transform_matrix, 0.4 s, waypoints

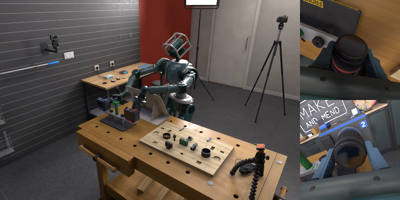R 732 -104 140, 93 37 -1, 37 -91 -18, 58. L 634 235 140, 38 -12 -92, -35 90 -26, 57. Base. Camera 1348 1716 969, -46 -79 -40, -86 50 -1
right matrix: 0.073 0.367 0.927 0.732 -0.162 -0.913 0.374 -0.104 0.984 -0.178 -0.007 0.140; gripper: 0.058
left matrix: -0.854 -0.353 0.383 0.634 -0.423 0.898 -0.117 0.235 -0.302 -0.262 -0.916 0.140; gripper: 0.057
base: 0.000 0.000 0.000

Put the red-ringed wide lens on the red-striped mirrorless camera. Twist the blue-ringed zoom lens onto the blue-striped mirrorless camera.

right matrix: 0.279 0.251 0.927 0.734 -0.698 -0.610 0.375 -0.102 0.659 -0.752 0.005 0.140; gripper: 0.054
left matrix: -0.897 -0.364 0.251 0.636 -0.313 0.923 0.222 0.234 -0.313 0.121 -0.942 0.141; gripper: 0.054
